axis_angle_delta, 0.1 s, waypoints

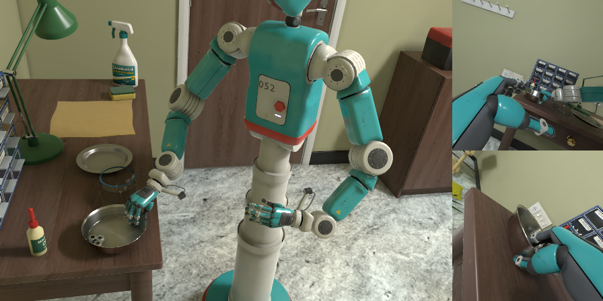R 421 -155 20, 39 -1 -92, 92 -2 39, 11, tips 10 20 83, 14 39 84, 3 42 84, -9 38 80, -18 39 72. L 255 83 98, -4 -100 -4, -94 5 -34, 63, tips 10 8 81, 14 -69 82, 3 -70 83, -8 -70 80, -19 -69 68. Camera 979 404 724, -74 -43 -52, -55 83 8

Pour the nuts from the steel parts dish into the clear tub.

right position: 0.0 0.0 -0.2; rotation: -0.99 -0.16 -0.02 0.6; gripper: 0.0; thumb: 0.0 0.0 -0.1; index: 0.0 -0.6 -0.1; middle: 0.0 -0.7 -0.2; ring: 0.0 -0.3 0.0; little: 0.0 -0.3 0.0
left position: 0.0 -0.1 0.0
